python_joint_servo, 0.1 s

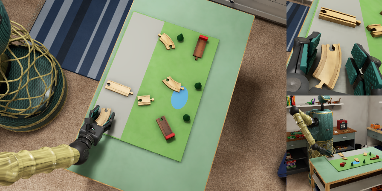R joints 130 40 5 114 48 -36 32, 661 -232 44, 19 81 -55, 97 -22 0, 60. Torso joints 600. Camera 840 -532 1409, -2 29 -96, 98 21 4
arm.servo_j([2.274, 0.699, 0.092, 1.986, 0.835, -0.626, 0.562])
arm.gripper.move(0.060)
torso.move(0.600)

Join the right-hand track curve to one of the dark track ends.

arm.servo_j([2.272, 0.698, 0.094, 1.986, 0.836, -0.626, 0.562])
arm.gripper.move(0.030)
